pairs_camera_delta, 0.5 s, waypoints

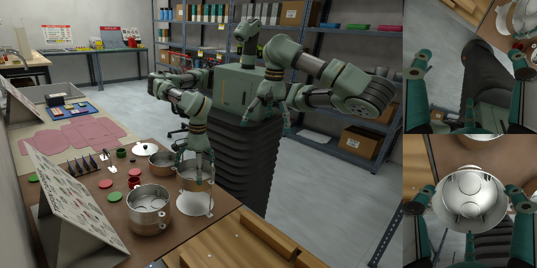R -19 125 862, -4 90 43, -16 -43 89, 134, tips 0 -75 148, 65 37 147, -65 37 148. L 226 -42 828, -4 90 44, -98 5 -18, 142, tips 0 82 147, 71 -41 147, -71 -41 147. Base. Camera 1499, 4 -90 -43

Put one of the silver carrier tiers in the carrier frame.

R: position x=-2 y=+91 z=+44 rotation rx=-0.1 ry=+0.0 rz=+0.0 grip=-15 thumb thumb_x=+0 thumb_y=+15 thumb_z=+3 index index_x=-22 index_y=-12 index_z=+4 middle middle_x=+22 middle_y=-11 middle_z=+4 | L: position x=+0 y=-1 z=+1 rotation rx=+0.1 ry=+0.1 rz=+0.3
